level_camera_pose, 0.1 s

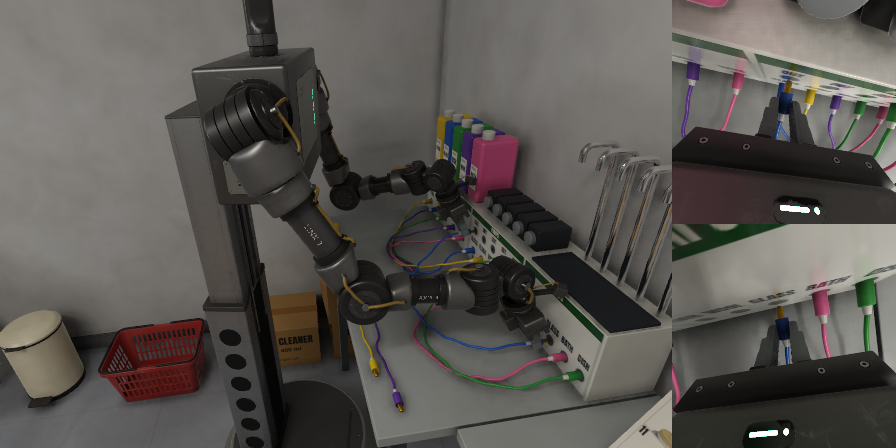R 415 693 701, 41 91 6, 14 0 -99, 16. L 360 622 1102, 42 91 5, 14 0 -99, 16. Base. Camera 745, -3 46 89, 100 6 0
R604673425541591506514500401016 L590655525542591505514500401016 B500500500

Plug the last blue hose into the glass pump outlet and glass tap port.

R606673425541591506514500401000 L592655526542591505514500401000
